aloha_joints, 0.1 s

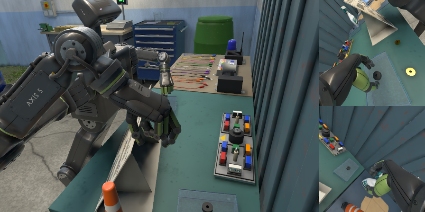R joints 110 82 -68 101 97 -93 7, 403 -417 383, 1 0 -100, 96 26 0, 35, tips 15 22 124, 24 72 125, 7 72 125, -10 40 66, -22 39 60. L joints 103 128 -114 135 109 -69 -68, 179 350 90, 0 -1 -100, -36 93 -1, 48, tips 15 -15 124, 24 -78 126, 6 -79 125, -10 -40 66, -22 -40 59. Torso joints 464. Base. Camera 543 -759 660, -30 83 -48, 95 31 -5
[1.792, 2.239, -1.986, 2.354, 1.904, -1.204, -1.187, 0.50, 0.015, -0.015, 0.124, 0.024, -0.078, 0.126, 0.006, -0.079, 0.125, -0.010, -0.040, 0.066, -0.022, -0.040, 0.059, 1.918, 1.435, -1.188, 1.764, 1.701, -1.625, 0.115, 0.37, 0.015, 0.022, 0.124, 0.024, 0.072, 0.125, 0.007, 0.072, 0.125, -0.010, 0.040, 0.066, -0.022, 0.039, 0.060, 0.464, 0.000, 0.000, 0.000]

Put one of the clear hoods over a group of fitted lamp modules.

[1.787, 2.228, -2.033, 2.342, 1.880, -1.166, -1.205, 0.50, 0.015, -0.016, 0.124, 0.023, -0.079, 0.125, 0.006, -0.079, 0.125, -0.010, -0.040, 0.065, -0.021, -0.040, 0.059, 1.919, 1.435, -1.188, 1.763, 1.702, -1.625, 0.116, 0.37, 0.015, 0.021, 0.124, 0.024, 0.071, 0.125, 0.007, 0.072, 0.125, -0.010, 0.041, 0.066, -0.021, 0.039, 0.060, 0.464, 0.000, 0.000, 0.000]
